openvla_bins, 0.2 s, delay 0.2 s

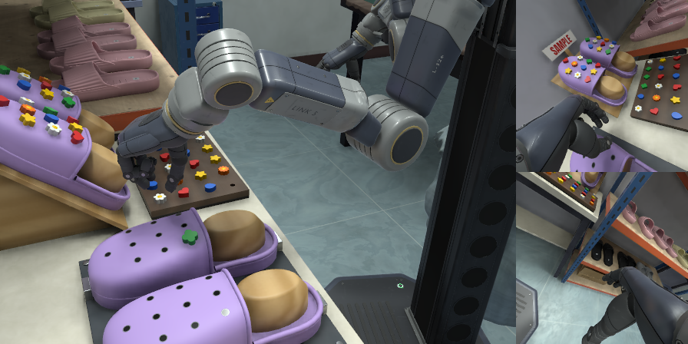R 196 -195 1333, -1 86 51, -100 4 -9, 96, tips 15 -12 123, 21 106 124, 4 106 125, -13 107 122, -28 104 102. L -142 11 756, -4 78 63, 94 24 -25, 21, tips 15 -29 125, 24 -65 126, 6 -65 126, -10 -40 66, -22 -39 59. Base. Camera 523, 1 -86 -51

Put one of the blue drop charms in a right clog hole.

128 128 128 128 128 128 255 128 128 128 128 128 128 128 128 128 128 128 128 128 128 128 123 124 142 124 149 144 57 128 128 128 128 128 128 128 128 128 128 128 128 128 128 128 128 128 128
